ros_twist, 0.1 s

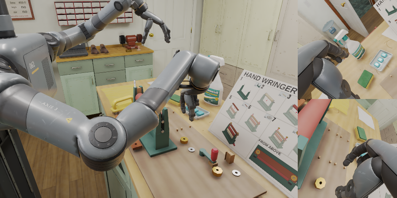R 623 -68 142, 6 -4 -100, 6 100 -3, 29, tips 17 15 123, 26 77 125, 6 44 75, -13 40 66. L 569 252 367, 0 0 -100, -100 0 0, 96, tips 17 13 122, 29 -106 123, 6 -107 125, -18 -107 121. Base. Camera 365 -676 503, 16 89 -42, 98 -18 -2

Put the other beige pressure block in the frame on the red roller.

right_twist: {linear: {x: 0.139, y: -0.188, z: -0.073}, angular: {x: 0.13, y: -0.27, z: -0.07}}
right_gripper: {position: 0.029}
right_thumb: {thumb_x: 0.000, thumb_y: 0.000, thumb_z: 0.000}
right_index: {index_x: 0.000, index_y: 0.000, index_z: 0.000}
right_middle: {middle_x: 0.000, middle_y: 0.000, middle_z: 0.000}
right_ring: {ring_x: 0.000, ring_y: 0.000, ring_z: 0.000}
left_twist: {linear: {x: 0.000, y: 0.000, z: 0.000}, angular: {x: 0.00, y: 0.00, z: 0.00}}
left_gripper: {position: 0.096}
left_thumb: {thumb_x: 0.000, thumb_y: 0.000, thumb_z: 0.000}
left_index: {index_x: 0.000, index_y: 0.000, index_z: 0.000}
left_middle: {middle_x: 0.000, middle_y: 0.000, middle_z: 0.000}
left_ring: {ring_x: 0.000, ring_y: 0.000, ring_z: 0.000}
cmd_vel: {linear: {x: 0.000, y: 0.000}, angular: {z: 0.00}}
